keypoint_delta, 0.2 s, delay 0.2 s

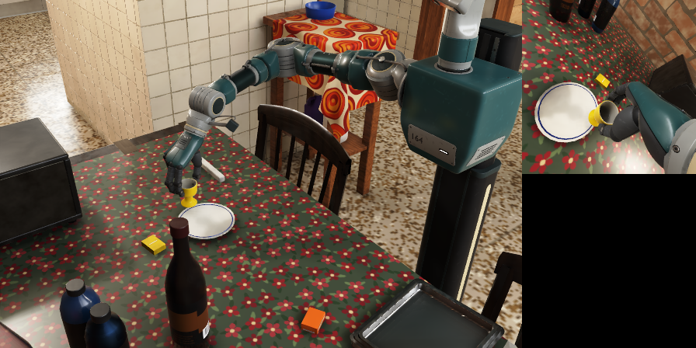R -190 761 1129, 0 100 1, -63 0 -78, 39, tips 15 21 124, 24 75 125, 6 74 125, -10 43 56, -22 42 51. Camera 856, 0 54 84, 100 0 0

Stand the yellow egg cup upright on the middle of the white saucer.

R545517465488500492517501507t502519496i499488498m501493498r500500500l500500500
